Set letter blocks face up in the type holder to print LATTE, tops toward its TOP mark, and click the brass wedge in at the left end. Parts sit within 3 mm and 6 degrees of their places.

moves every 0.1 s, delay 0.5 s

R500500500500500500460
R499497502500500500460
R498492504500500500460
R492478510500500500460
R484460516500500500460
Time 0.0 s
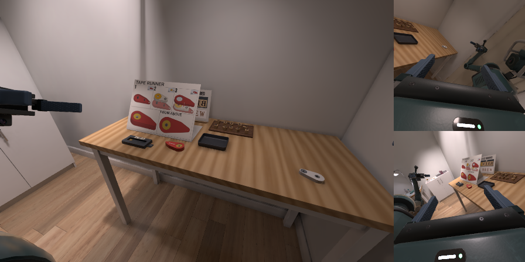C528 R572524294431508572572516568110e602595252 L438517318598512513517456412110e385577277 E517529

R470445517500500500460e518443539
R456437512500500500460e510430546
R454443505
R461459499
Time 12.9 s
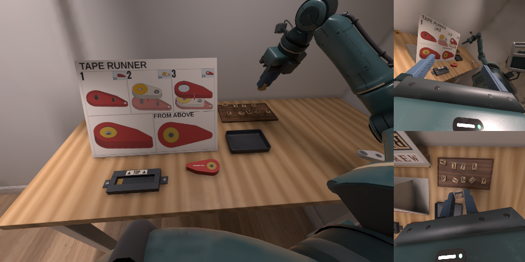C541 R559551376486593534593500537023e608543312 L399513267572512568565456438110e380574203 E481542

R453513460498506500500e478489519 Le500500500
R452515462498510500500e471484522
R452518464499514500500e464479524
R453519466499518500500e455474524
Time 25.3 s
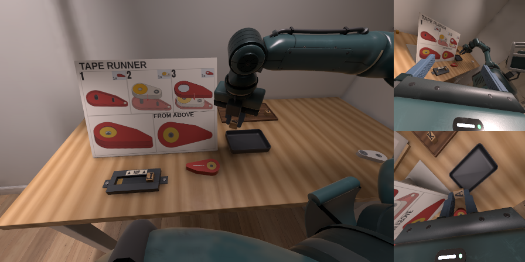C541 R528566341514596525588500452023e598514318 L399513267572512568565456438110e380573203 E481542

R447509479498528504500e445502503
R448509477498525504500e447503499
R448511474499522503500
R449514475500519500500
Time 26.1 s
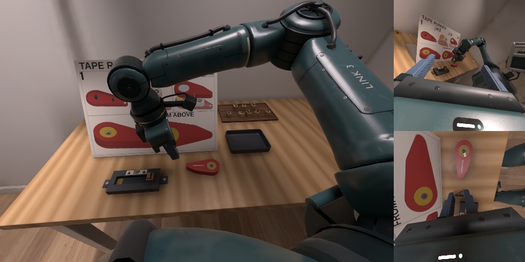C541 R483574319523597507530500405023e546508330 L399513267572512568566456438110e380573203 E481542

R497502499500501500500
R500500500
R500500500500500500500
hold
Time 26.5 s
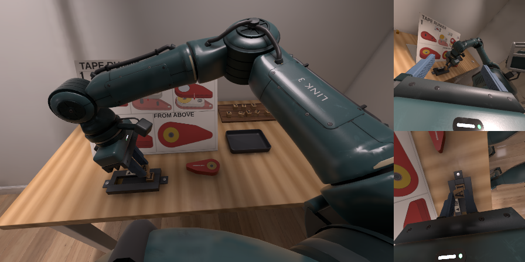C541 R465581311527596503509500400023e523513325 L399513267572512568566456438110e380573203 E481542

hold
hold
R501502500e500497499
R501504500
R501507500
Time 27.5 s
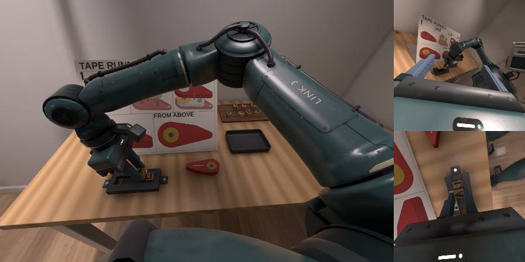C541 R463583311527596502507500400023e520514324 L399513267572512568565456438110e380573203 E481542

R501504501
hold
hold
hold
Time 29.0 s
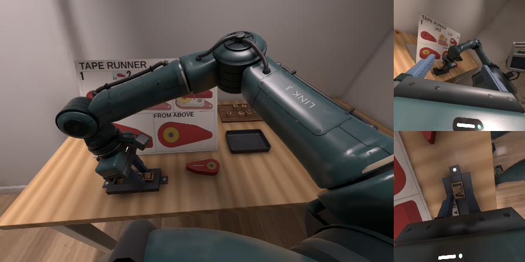C541 R463589311527596502507500400030e520517325 L399513267572512568565456438110e380573203 E481542

R520484502500522497500e517489504
R529486504499530496500e526487506
R534486506499535496500
R537486507498537496500
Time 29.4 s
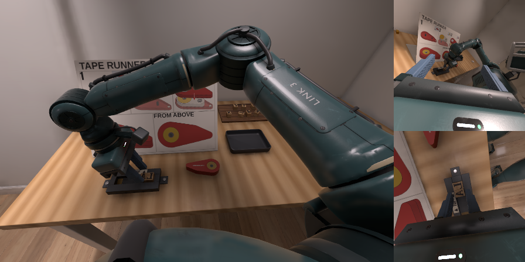C541 R464583311527596502506500400030e520515325 L399513267572512568565456438110e380573203 E481542

R539487509498537496500
R540489511498536497500e551492504
R540489512498536497500e554493500
R541490513498536498500e557496496
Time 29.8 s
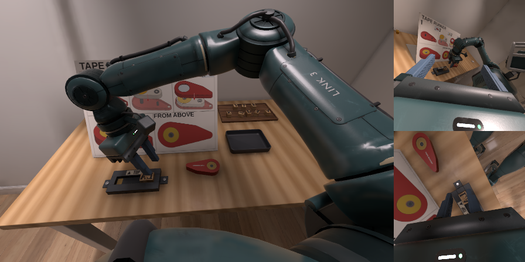C541 R474576312530595490470500405033e528510326 L399513267572512568565456438110e380573203 E481542

R542491514498536498500e559499492
R542492515498536499500e560502488
R542493516497536499500e559505484
R542494517497536499500e558507479
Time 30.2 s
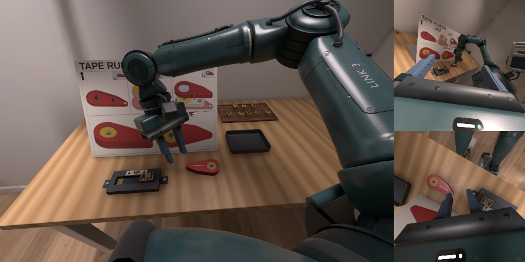C541 R491571316523593473425500434033e549507330 L399513267572512568565456438110e380573203 E481542

R542495518497535500500
R542496521497535500500
R540499526496533501500
R536504534495531502500
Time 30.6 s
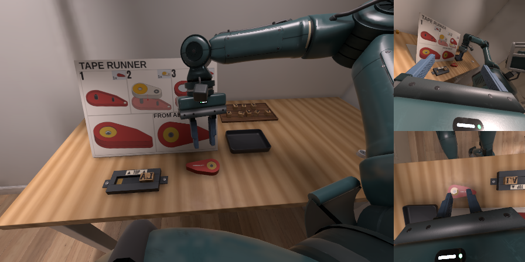C541 R509567322506592461401499483033e574506326 L399513267572512568565456438110e380573203 E481542

R531507542494528503500
R527510548495526503500
R523511551496524503500
R521510553497524503500
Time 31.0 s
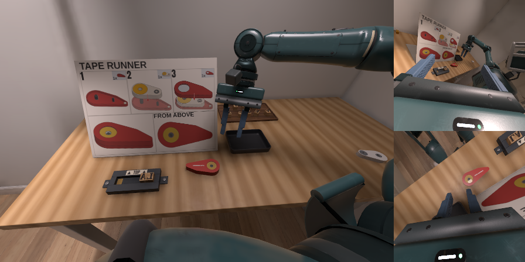C541 R527565331484590459407499535033e598511316 L399513267572512568565456438110e380573203 E481542

R520510555498525503500
R518509555499526504500
R516509554499526504500
R514509555499527504500
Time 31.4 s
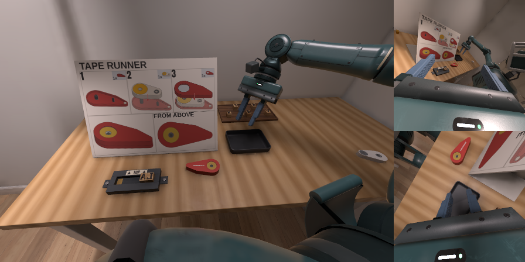C541 R541569349463585463429500571033e608519311 L399513267572512568565456438110e380573203 E481542

R511510555500527504500
R508511554500526504500
R506512551500524503500e479517517
R503511540501519503500e484517513
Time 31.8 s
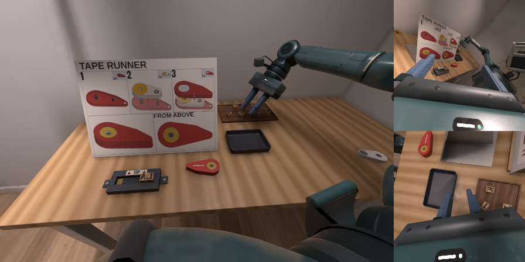C541 R550573372447581477461500592033e605522314 L399513267572512568566456438110e380573203 E481542

R500509526501513502500e490514508
R498504513501506501500
R498501505501502500500
hold
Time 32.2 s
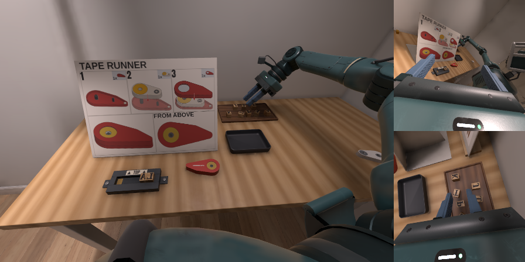C541 R555577395438578499499501600033e599527320 L399513267572512568566456438110e380573203 E481542

R499500500
hold
hold
hold
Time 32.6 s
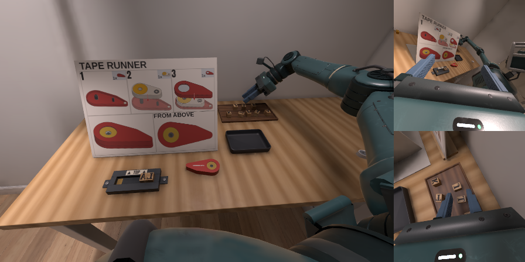C541 R556580404436576509515500599033e593532324 L399513267572512568565456438110e380573203 E481542

R500502500
R500506499
R500512499
R500517499
R500517499
R500513500
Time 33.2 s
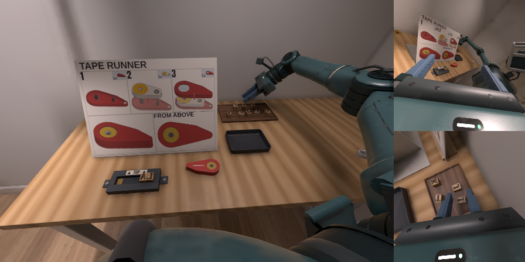C541 R556580404436577510515500599033e594532324 L399513267572512568565456438110e380573203 E481542

R500507500
hold
hold
R501500500500500500484
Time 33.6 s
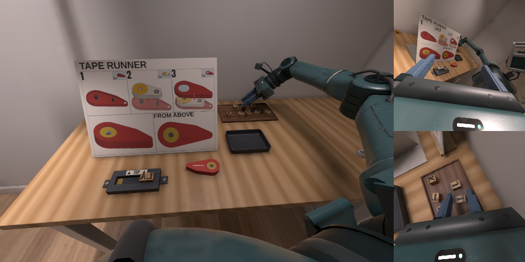C541 R556586404437577510515500599033e594534324 L399513267572512568565456438110e380573203 E481542

hold
R500500500
hold
hold
hold
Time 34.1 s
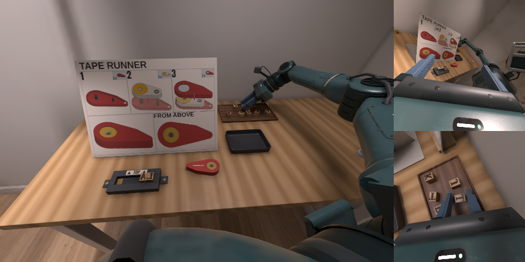C541 R556589404436577510515500599033e594536324 L399513267572512568565456438110e380573203 E481542

hold
R500500500500500500492
hold
hold
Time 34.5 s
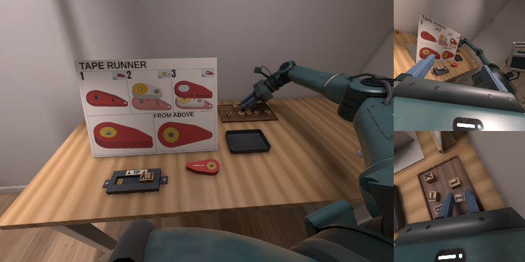C541 R556589404436577510515500599024e594536324 L399513267572512568565456438110e380573203 E481542

R500494500499500500500
R500488500
R500480500
R499474499
R497472495
R494472490500501500500
R489465484
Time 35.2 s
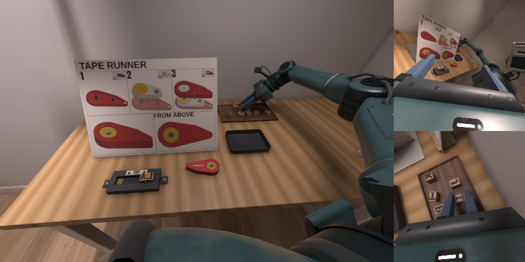C541 R556588404436577509515500599023e593536324 L399513267572512568565456438110e380573203 E481542

R485456478500501500500e519480484
R483451474500502500500
R482450471
R482452468499502500500
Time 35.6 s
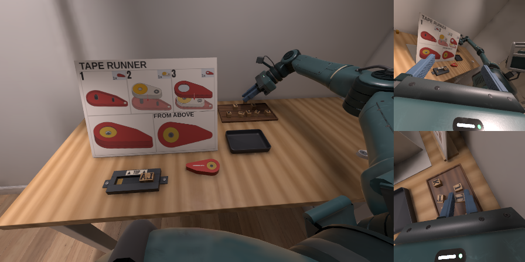C541 R555578403437577509515500599023e595532323 L399513267572512568565456438110e380573203 E481542

R481456465499502500500
R479460461500502500500
R477465457500503499500e512491484
R473474454e510492486
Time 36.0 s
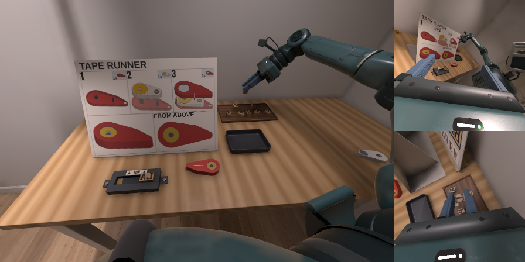C541 R550560394437577511518500598023e603524316 L399513267572512568565456438110e380573203 E481542

R469481453499501500500
R463488456499499501500
R458493458499497501500
R454498461499494501500
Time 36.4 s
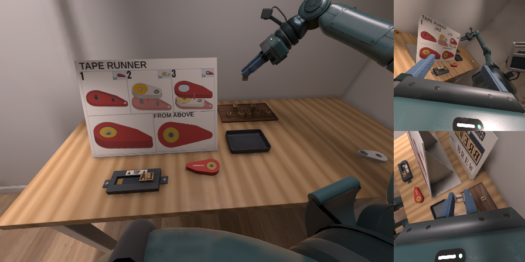C541 R541541380437577513521500598023e610520309 L399513267572512568565456438110e380573203 E481542

R452502464500492501500e486486510
R452507466500491501500e483485512
R452512467500490501500e479487515
R453518468500488501500e476491518
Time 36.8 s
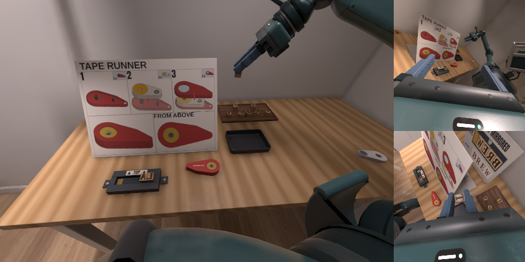C541 R528532360438577515523500597023e612517305 L399513267572512568565456438110e380573203 E481542

R455523470499488501500e474493519
R458529471499489501500
R460534471500490501500
R463538473500493500500
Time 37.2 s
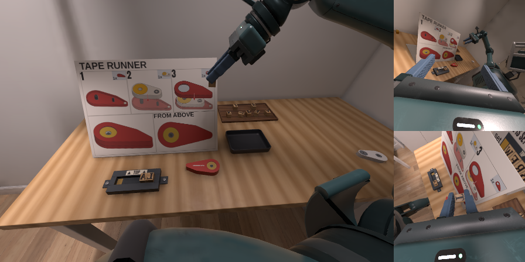C541 R507532345436576508513500599023e607512309 L399513267572512568565456438110e380573203 E481542

R466540473500495500500e467493515
R469541474500497500500e462472505
R472540476500499500500e452452494
R473542478500502499500e435442484
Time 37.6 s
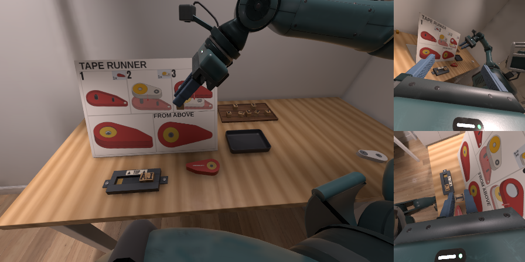C541 R487542331435576497496501600023e596508317 L399513267572512568566456438110e380573203 E481542

R474545480500504499500e420447477
R479539486500505500500
R486527492501504500500
R493515496
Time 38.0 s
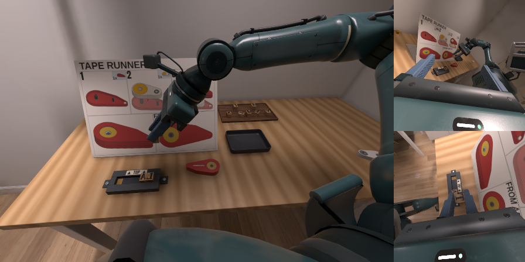C541 R472559319436576491487501599023e581504323 L399513267572512568566456438110e380573203 E481542

hold
R500501500
hold
hold
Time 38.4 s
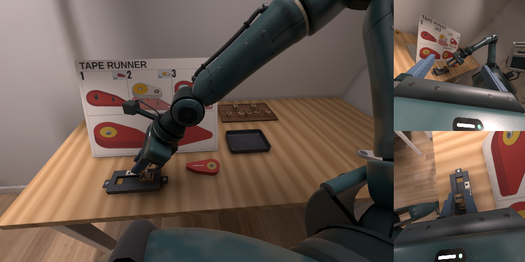C541 R461576310436576493491501600023e551483315 L399513267572512568565456438110e380573203 E481542

hold
hold
R498500501
R495500502500501500500
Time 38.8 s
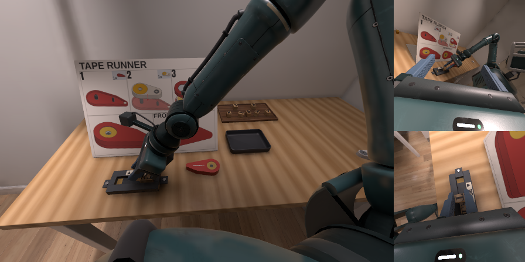C541 R459580309436576495492500600023e543482312 L399513267572512568566456438110e380573203 E481542

R494502502
R495504502
R497508502
R499512501
R500512500e492506503
R500510500e495506504
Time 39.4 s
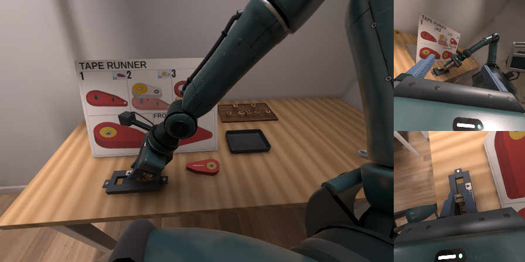C541 R458580310436577495493500600023e542482312 L399513267572512568565456438110e380573203 E481542

R501508500e496504503
R501506501e496502502
R501504500e498501501
Re500501500
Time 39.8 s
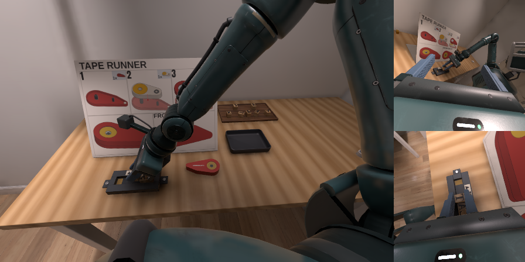C541 R457584310436577495493500600023e539483313 L399513267572512568565456438110e380573203 E481542

hold
hold
hold
R500500500500500500510
